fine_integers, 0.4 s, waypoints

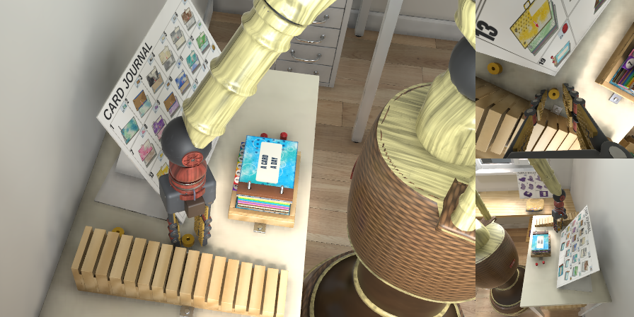R 433 360 823, 0 0 -100, -67 -74 0, 36. Camera 99 953 1876, 24 -59 -77, -90 -43 5
43284,36023,82337,29293,-11344,51,3624

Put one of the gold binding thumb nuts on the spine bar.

43276,36027,82341,29298,-11348,58,23
